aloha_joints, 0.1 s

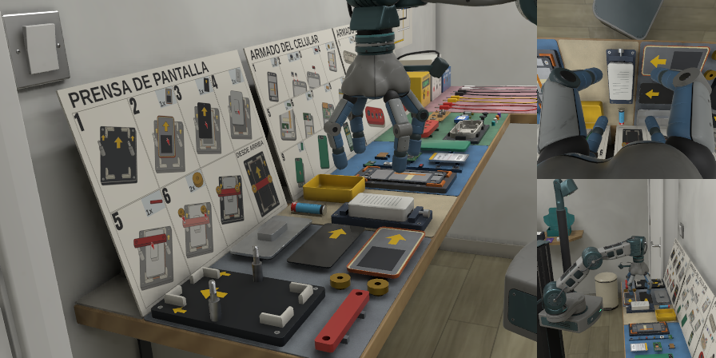R joints 89 -123 41 49 -58 90 22, 402 141 124, 0 0 -100, 34 94 0, 109, tips 0 -64 157, 64 0 158, 0 64 158, -64 0 158. Torso joints 518. Camera -220 836 379, 76 -58 -30, -62 -78 -8
[1.546, -2.144, 0.724, 0.848, -1.015, 1.570, 0.392, 0.68, 0.000, -0.064, 0.157, 0.064, 0.000, 0.158, 0.000, 0.064, 0.158, -0.064, 0.000, 0.158, 0.518]

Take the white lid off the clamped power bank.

[1.653, -2.201, 0.812, 0.759, -1.063, 1.571, 0.419, 0.68, 0.000, -0.063, 0.157, 0.064, 0.000, 0.158, 0.000, 0.064, 0.158, -0.064, 0.000, 0.158, 0.518]
